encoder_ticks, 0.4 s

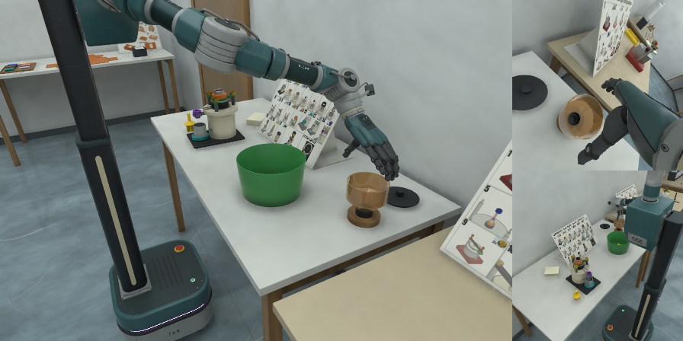R joints 49 58 -65 54 40 -63 88, 540 -602 905, -2 1 -100, 20 -98 -1, 96, tips 15 -27 114, 21 120 115, 4 122 116, -13 122 112, -28 117 93. Torso joints 844. Base. Camera -53 -1187 1333, 37 80 -48, 90 -44 -4
2602,2710,1309,2665,2498,1329,3052,96,15,-27,114,21,120,115,4,122,116,-13,122,112,-28,117,93,844,0,0,2048

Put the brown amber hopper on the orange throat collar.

2611,2689,1277,2627,2499,1348,3074,96,15,-28,114,21,121,114,4,122,116,-13,122,112,-28,118,91,844,0,0,2048
